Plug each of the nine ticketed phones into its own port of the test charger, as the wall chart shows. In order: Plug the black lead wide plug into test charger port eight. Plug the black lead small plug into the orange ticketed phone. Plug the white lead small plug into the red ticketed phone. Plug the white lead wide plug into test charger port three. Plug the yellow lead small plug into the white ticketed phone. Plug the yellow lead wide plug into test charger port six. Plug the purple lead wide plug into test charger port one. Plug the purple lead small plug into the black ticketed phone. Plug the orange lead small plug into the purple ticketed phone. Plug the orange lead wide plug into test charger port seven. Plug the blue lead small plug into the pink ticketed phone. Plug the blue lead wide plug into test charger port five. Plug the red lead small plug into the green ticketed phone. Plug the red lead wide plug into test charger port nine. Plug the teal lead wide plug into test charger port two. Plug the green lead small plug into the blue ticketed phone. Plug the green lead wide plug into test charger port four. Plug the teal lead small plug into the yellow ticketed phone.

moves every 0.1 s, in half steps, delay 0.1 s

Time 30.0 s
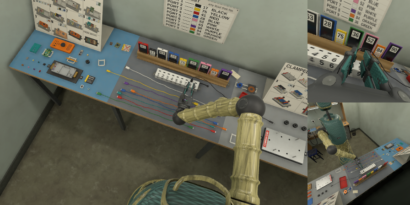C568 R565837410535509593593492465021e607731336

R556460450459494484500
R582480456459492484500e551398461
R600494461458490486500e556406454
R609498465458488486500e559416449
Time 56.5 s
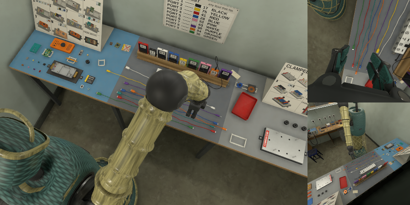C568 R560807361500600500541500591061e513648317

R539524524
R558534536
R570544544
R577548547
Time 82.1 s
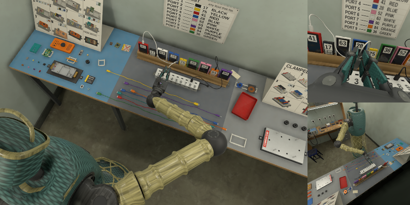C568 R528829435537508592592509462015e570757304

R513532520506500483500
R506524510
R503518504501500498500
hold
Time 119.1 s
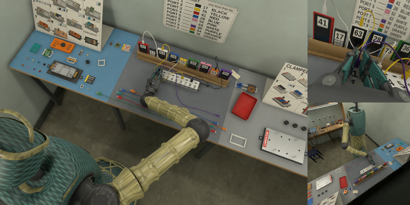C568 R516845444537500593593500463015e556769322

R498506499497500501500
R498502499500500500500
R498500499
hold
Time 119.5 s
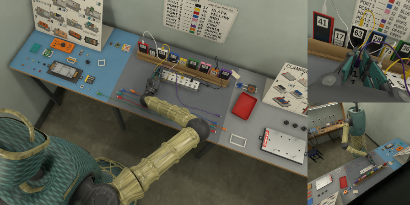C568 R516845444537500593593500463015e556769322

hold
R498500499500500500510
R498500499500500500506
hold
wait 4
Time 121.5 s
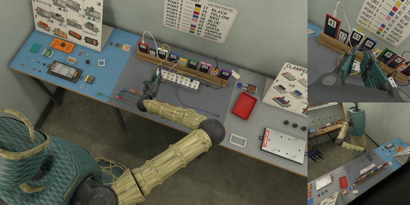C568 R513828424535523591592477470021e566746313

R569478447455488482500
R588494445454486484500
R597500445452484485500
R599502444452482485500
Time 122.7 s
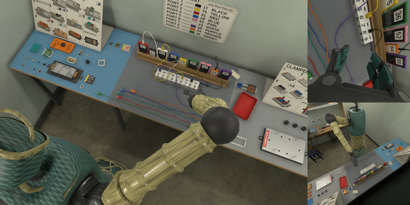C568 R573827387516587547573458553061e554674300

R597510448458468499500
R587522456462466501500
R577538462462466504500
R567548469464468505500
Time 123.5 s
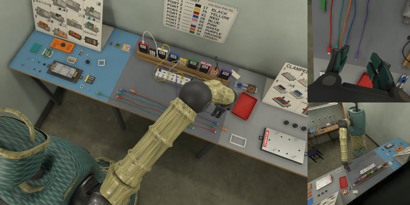C568 R604841371500600503539497592061e540688329

R504504496496496500500
hold
hold
hold
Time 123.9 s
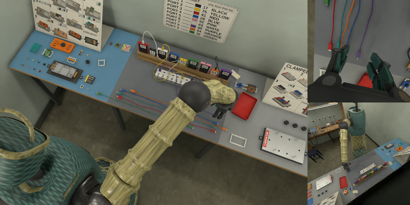C568 R606842371500600500537500593061e540692331

R500500500
hold
R497500501
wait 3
R500508500500500500460
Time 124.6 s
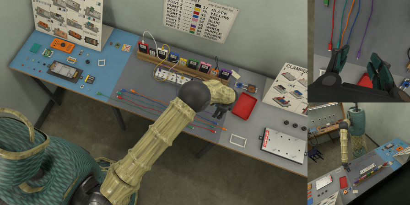C568 R606843371500600500537500593061e540692331

R499520502500500500460
R500532504500498500463
R500540504
R501542503
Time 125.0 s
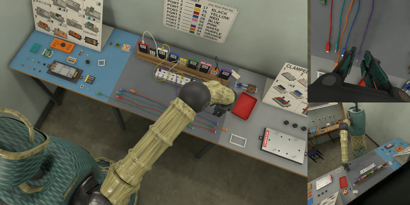C568 R606847371500600500536500593021e541695332

R500540500
R499534502
R499528502
R500518500
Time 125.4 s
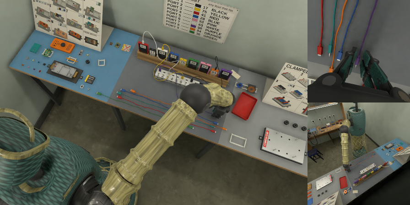C568 R606856372500600500536501593020e543703334

R498510499
R498508499
hold
hold
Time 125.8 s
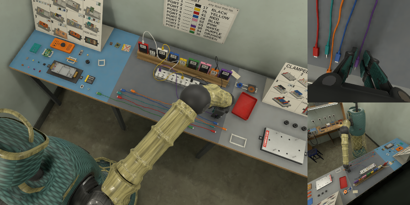C568 R606858372500600500536500593020e543704334

R498506499500500500490
R498504499500500500490
R498504499500500500491
R500502500500500500495
R500502500500500500495
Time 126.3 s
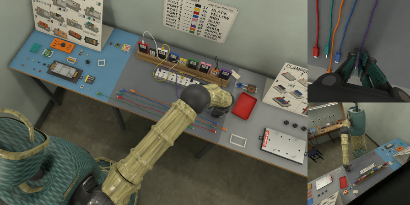C568 R606858372500600500536500593009e543704334

hold
hold
R499494497
R499482497502500501500
R492458503505504498500
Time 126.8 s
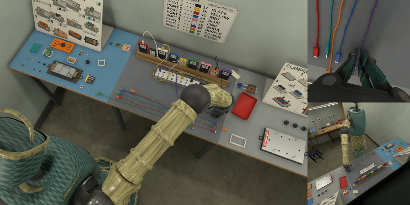C568 R606858372500600500536500593008e543704334

R483434507509510496500
R468412515516516495500
R458404517521522495500
R447408521522526496500
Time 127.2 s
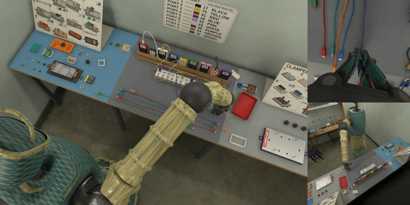C568 R602845373503600508542492590008e540690330

R437422527524526496500
R423444533526524497500
R411462539525522499500
R403476543525522499500
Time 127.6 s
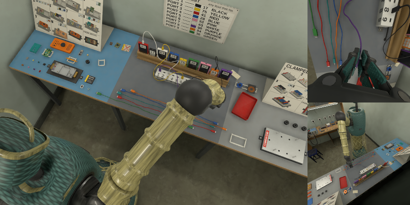C568 R591829378510597523557476579008e535670321

R397482545525522499500
R395484546526520502500
R395484546526520502500
R395484548528520503500e546518462
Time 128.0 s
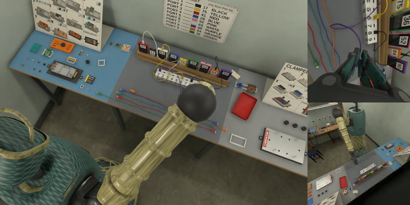C568 R566823389516590540570461560008e537664313

R394484548527518504500e549532469
R394484548527518504500e553544475
R395486546529518505500e547554490
R396486547530516506500e540560504
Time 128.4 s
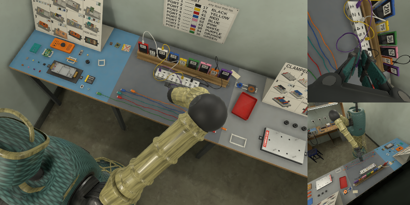C568 R542819399522581554578452540008e545670308

R396486547528516507500e531564518
R396486547528516507500e518564531
R395486546530516508500e505562545
R392486547531514509500e492562556
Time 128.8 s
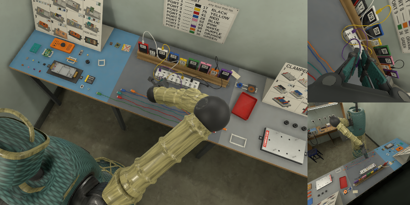C568 R519816409527570566585450518008e550681312

R392486547531512509500
R394488548530512508500
R397488549530512508500
R419488556531512509500
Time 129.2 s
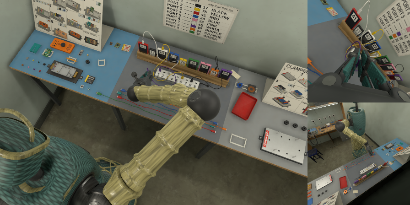C568 R496812419531556577589454498008e546694326

R448488564532510512500e475558550
R492488579532508512500
R527488589532508512500
R548488596534508512500
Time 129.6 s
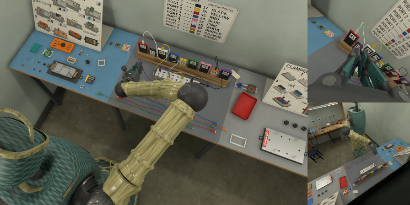C568 R485808433534539585591464480008e541706336

R556486597534506512500e513562504
R556490597534504512500e507562508
R552496597536504513500e500566513
R543512593536502513500
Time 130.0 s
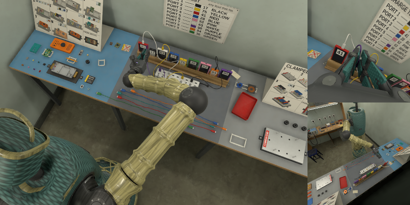C568 R496805454537521591592480467008e543719338

R530526582532502512500
R517536560524500510500
R508540538517498506500
R502532519
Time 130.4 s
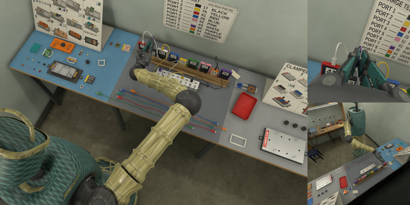C568 R503809472538503593593497462008e540736343

R499522506
R497512501500500500500
hold
hold
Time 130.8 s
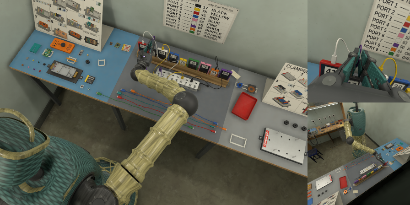C568 R503814474537500593593500463008e539742344

hold
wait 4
R505508498
R509518496
R508524497
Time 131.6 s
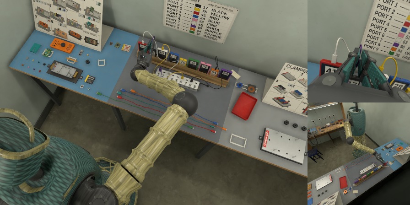C568 R503815474537500593593500463008e539742344

R502522501
R500518500
R501514498
R501512498
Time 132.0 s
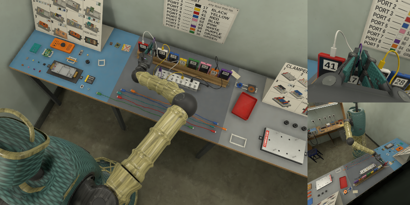C568 R504820474537500593593500463008e538746344

R498514499
R498518499
R500522500496500500500
R500520500
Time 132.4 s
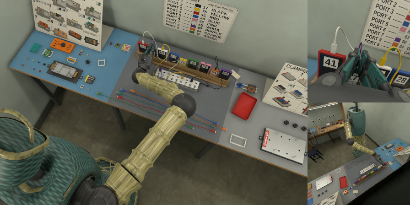C568 R504822474537499593593500463008e538748344

R501522498495500502500
hold
hold
R501508498498500499500
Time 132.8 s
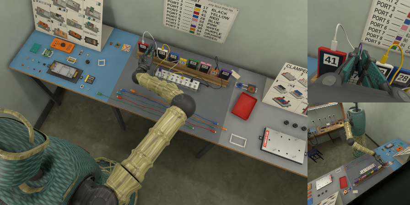C568 R504824474537500593593500463008e538749345

R501502498500500500500
hold
hold
hold
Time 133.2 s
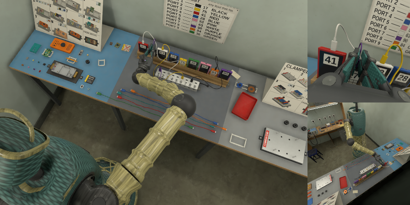C568 R504824474537500593593500463008e538749344

hold
hold
R497502501
hold
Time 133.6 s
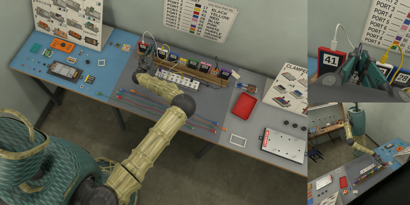C568 R504824474537500593593500463008e538749344

hold
hold
R498502499500500500511
hold
R500500500
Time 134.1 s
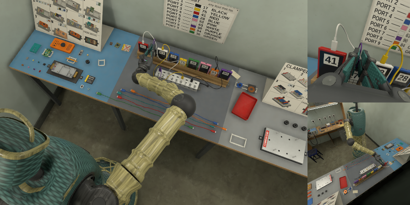C568 R504824474537500593593500463009e538749345

hold
hold
R497500496
R495498488
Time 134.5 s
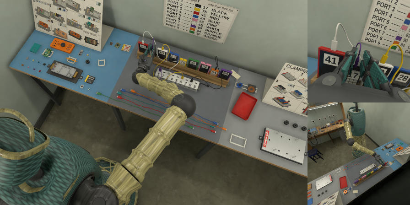C568 R504824474537500593593500463019e538749344

R489494472498500499500
R484490456496500498500
R478488436491500496500e521464484
R473486415482500491500e526444479
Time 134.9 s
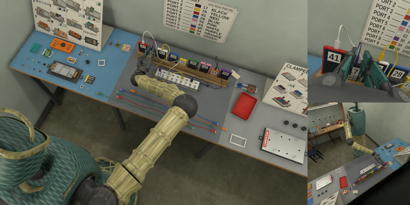C568 R502823470537501593593499463019e540747343

R469486400472498488500
R472488390465496485500
R486494388460494482500e525414468
R507496396460494482500e525408463
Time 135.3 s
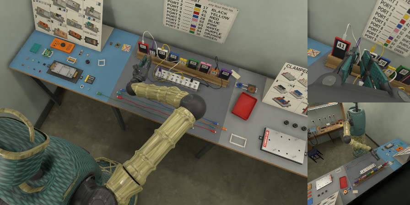C568 R496820446536516592593484467019e547733337

R537500407461492485500e529412452
R570504419461490485500
R590504427462488486500
R599504431462488488500
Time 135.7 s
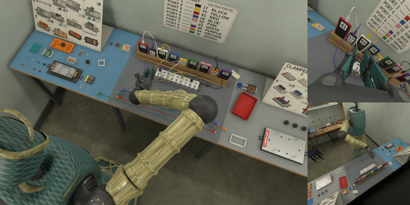C568 R504820426534538586591464480019e554714326

R602506430462488488500e525412423
R604504431463486488500e513412428
R605504429463484488500e504412435
R605504429462482490540e492412445
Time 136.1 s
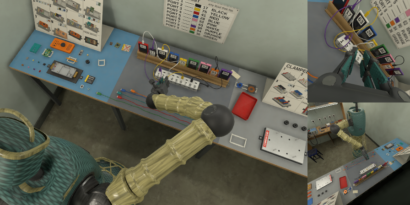C568 R526822410530557577588453501019e560696309

R605504429464482491540e482414455
R605504429464482491540e470418470
R604504431463480493500e461424485
R604504431465478494500e456430498
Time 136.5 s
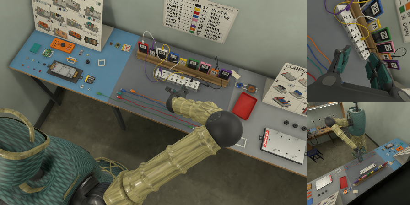C568 R549823395524573564582450527059e558679298

R605502429465478494500e455442509
R605502429464476496500e457454519
R605502432466476496500
R605502432468476497500
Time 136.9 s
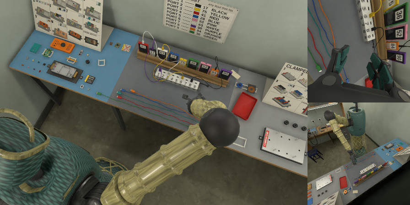C568 R571824379517587547573457553061e551668297

R603504433467474499500
R601506432469474500500
R594518433468472502500e508528520
R586536436467470504500
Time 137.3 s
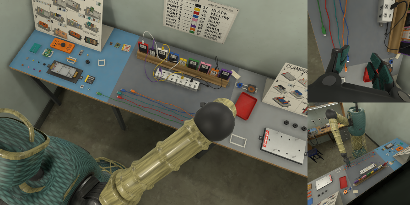C568 R594826364510595529560471575061e548667300

R571554442469472505500
R554566451470472505500
R536558464476478504500
R523538476486486502500
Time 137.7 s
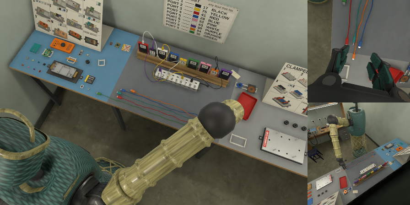C568 R610837351502600507542493590061e554680306

R511518487493492501500
hold
hold
hold
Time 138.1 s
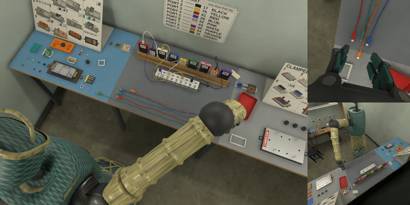C568 R613842348500600500536500593061e555686309

hold
hold
R497498501
hold
hold
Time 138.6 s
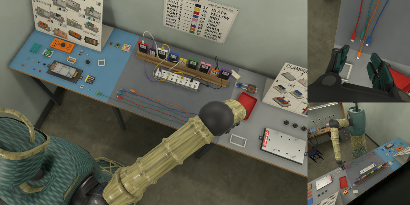C568 R613842348500600500536500593061e555686309

hold
R499508502500500500461
R501520503
R500532504500502500500
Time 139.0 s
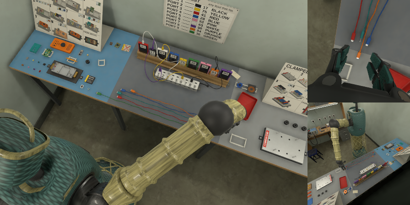C568 R613842348500600500536500593061e555686310

R502540505500504500500
R502542505
R501540503500502500500
R498536499
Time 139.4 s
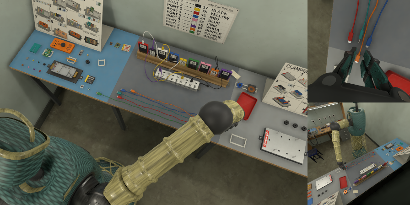C568 R613850349500600500537500593022e557694312

R500528500
R499518502501500498500
R496510503
hold
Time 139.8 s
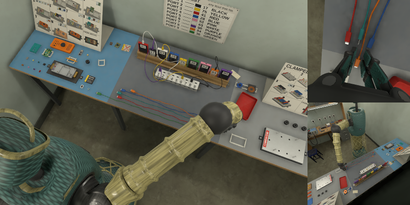C568 R613858349500600500538500593022e558699314

R497506501
hold
hold
R497504501500500500490
R497502501500500500490
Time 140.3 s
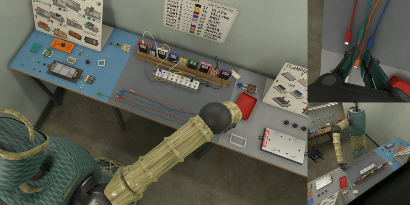C568 R613858349500600500538500593022e558699314

R497502501500500500490
R498502499500500500487
hold
hold
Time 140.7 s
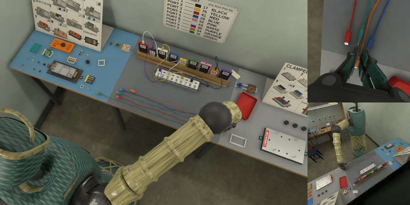C568 R613858349500600500538500592012e558699314

R498494499
R500484500502502501500
R502464505505506498500
R500448513511512496500
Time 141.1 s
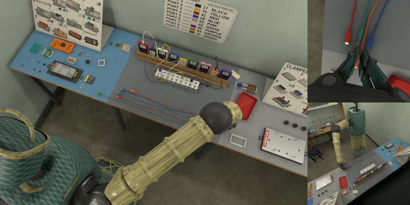C568 R613856349500600501539499592011e558698313

R497436523521520495500
R500430531529528492500
R500426536532532494500
R501426538534532495500
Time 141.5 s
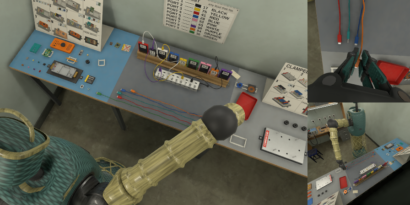C568 R614842355507598517554482582011e557686305

R503428544536532495500
R502432550538532499500
R502434559539532502500
R504438564541532503500
